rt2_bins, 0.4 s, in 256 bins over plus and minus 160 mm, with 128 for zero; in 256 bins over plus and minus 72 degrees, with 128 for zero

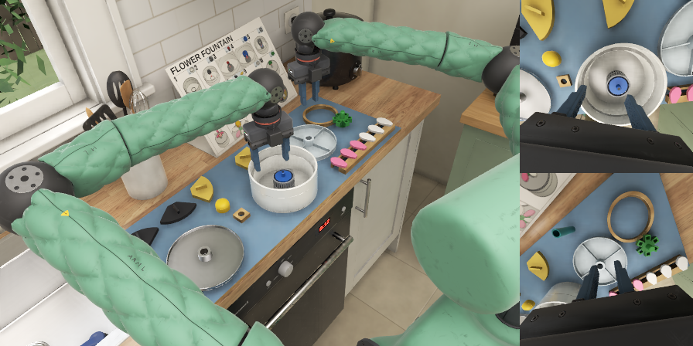R 854 -180 143, -1 0 -100, 0 -100 0, 29. L 677 34 128, 0 0 -100, -1 -100 0, 70. Camera -57 337 799, 70 -26 -67, -42 -90 -10

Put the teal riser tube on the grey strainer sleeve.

0 173 178 117 128 128 128 189 133 213 134 127 128 131 93
